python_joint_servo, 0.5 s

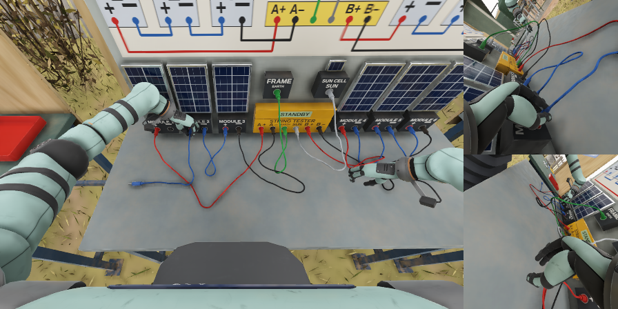R joints -1 83 -24 102 124 -48 -61, 346 -411 87, 13 -6 -99, 42 91 1, 26, tips 13 20 105, 18 58 105, 3 59 106. L joints 55 34 -50 53 119 -76 -58, 554 159 81, 12 -1 -99, 0 100 0, 6, tips 13 -31 104, 19 -47 106, 1 -51 106. Torso joints 390. Base. Head 0 54. Camera 66 -3 632, 58 0 -82, 0 -100 0
right.servo_j([-0.010, 1.442, -0.419, 1.781, 2.171, -0.841, -1.062])
right.gripper.move(0.026)
right.move_thumb(0.013, 0.020, 0.105)
right.move_index(0.018, 0.058, 0.105)
right.move_middle(0.003, 0.059, 0.106)
left.servo_j([0.958, 0.593, -0.864, 0.928, 2.079, -1.330, -1.017])
left.gripper.move(0.006)
left.move_thumb(0.013, -0.031, 0.104)
left.move_index(0.019, -0.047, 0.106)
left.move_middle(0.001, -0.051, 0.106)
torso.move(0.390)
base.move(0.000, 0.000, 0.000)
head.move(-0.001, 0.944)

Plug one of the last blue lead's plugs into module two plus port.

right.servo_j([0.009, 1.437, -0.431, 1.778, 2.160, -0.846, -1.045])
right.gripper.move(0.025)
right.move_thumb(0.013, 0.021, 0.104)
right.move_index(0.018, 0.059, 0.105)
right.move_middle(0.004, 0.059, 0.106)
left.servo_j([0.994, 0.550, -0.845, 0.795, 2.102, -1.359, -1.082])
left.gripper.move(0.000)
left.move_thumb(0.019, -0.068, 0.081)
left.move_index(0.016, -0.020, 0.090)
left.move_middle(0.004, -0.034, 0.097)
